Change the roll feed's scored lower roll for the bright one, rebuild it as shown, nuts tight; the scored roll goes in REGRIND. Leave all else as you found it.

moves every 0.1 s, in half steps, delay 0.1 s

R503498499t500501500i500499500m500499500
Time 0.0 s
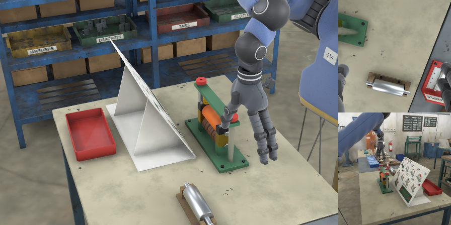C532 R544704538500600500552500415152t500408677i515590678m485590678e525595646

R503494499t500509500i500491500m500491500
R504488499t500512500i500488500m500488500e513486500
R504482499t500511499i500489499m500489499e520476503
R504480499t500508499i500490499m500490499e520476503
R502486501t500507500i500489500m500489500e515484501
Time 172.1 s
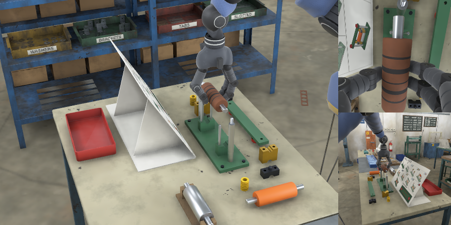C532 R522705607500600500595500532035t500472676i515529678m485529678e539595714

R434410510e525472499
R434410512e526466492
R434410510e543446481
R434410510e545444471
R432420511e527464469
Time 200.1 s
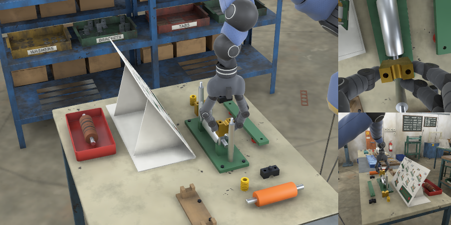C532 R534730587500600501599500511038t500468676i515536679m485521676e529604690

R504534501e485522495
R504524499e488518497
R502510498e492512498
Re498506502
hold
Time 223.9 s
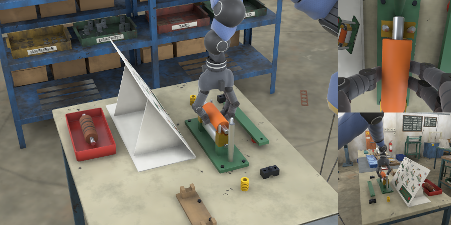C532 R528732606499600500595500532035t500471676i515529678m485529678e530606709

Re496508501
hold
R502496498
hold
R502498498t500522492i500482494m500481494
Rt500508498i500494499m500493499
Rt500499500i500501500m500501500
Rt500498500i500502500m500502500
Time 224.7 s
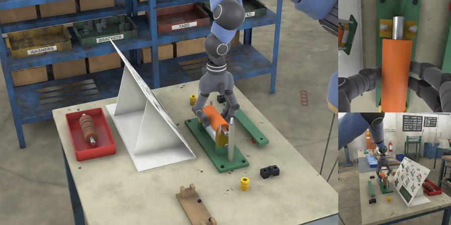C532 R528733606499600500595501532037t500470676i515530678m485530678e529607709

Rt500497500i500503500m500503500
Rt500496500i500504500m500504500
R502498500t500493500i500507500m500507500
hold
Rt500496500
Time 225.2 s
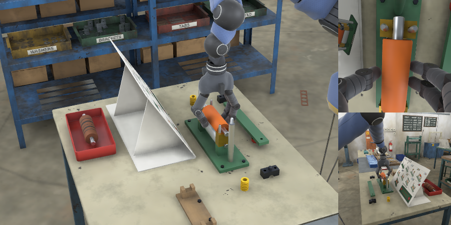C532 R528733606499600500595501532052t500463676i515537678m485537678e529607709

hold
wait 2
R502482498t500494501i500505500m500505500
R502466498
R504442499e518476512
R507426497e526466514
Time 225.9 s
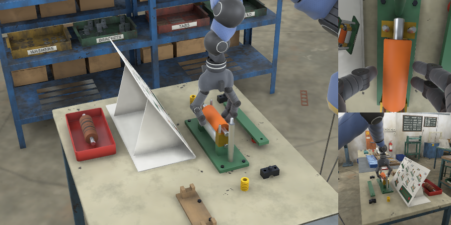C532 R528726606499600500595501532064t500456677i515542678m485542678e532604710

R516426485500502500500e524466501
R527436471500504500500e518470484
R542442452502506500500e515468460
R558446435502506500500e515468442
R566456425500506500500e513472433
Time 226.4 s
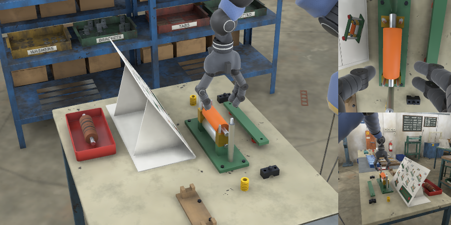C532 R535710598499600500596501529065t500456677i515543678m485543678e538594703

R569468421500508500500e510478428
R571482420500508498500e507486424
R571494422498508498500e505494421
R560506432498506500500
R549520445498504500500
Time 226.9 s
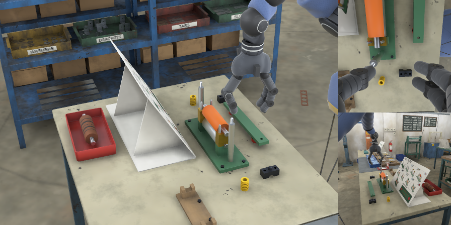C532 R554705577499600501598501522065t500456677i515543678m485543678e541589681

R538544459498506500500
R530566466498506500500
R527584469500506498500e472546442
R529592470500508500500e475548439
R527592471498508500500e474552443
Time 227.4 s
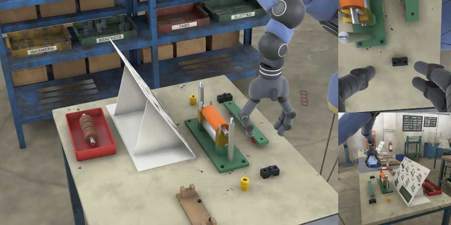C532 R564725565499600501599501515065t500456677i515543678m485543678e536598664

R524584477498506500500
R516560485498504500500
R508538494
R504516499
hold
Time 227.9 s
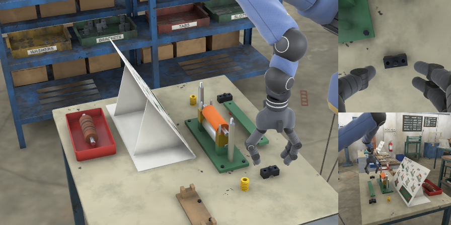C532 R567740562500600501599500512065t500456677i515543678m485543678e532607655

hold
hold
R501510496
R501522496
R502536498
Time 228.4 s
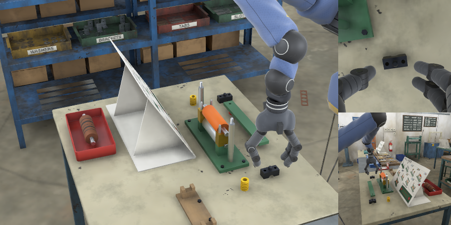C532 R567743562500600501599500512065t500456677i515543678m485543678e531609654

R504544499
R504538499e491522486
R502522498
R502508500
hold
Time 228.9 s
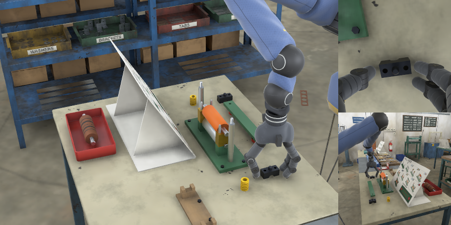C532 R567751562500600501599500512065t500456677i515543678m485543678e529614651

hold
hold
Rt500505500i500496500m500496500
Rt500513500i500488500m500488500
Ri500488500m500488500
